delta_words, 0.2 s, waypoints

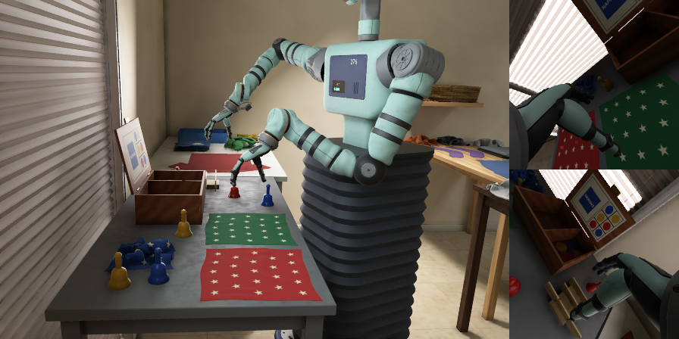R -133 260 1601, 1 100 0, -93 0 -37, 76, tips 13 -5 104, 18 83 106, 3 84 105. L -8 317 1163, 0 100 0, 91 0 41, 81, tips 13 10 103, 18 -89 104, 3 -89 105. Base. Camera 478, 1 24 97, 100 -3 0

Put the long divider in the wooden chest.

R left 5 away 11 cw 5 close 21t500512500i500489500m500488500 L right 0 tipaway 0 B500499500
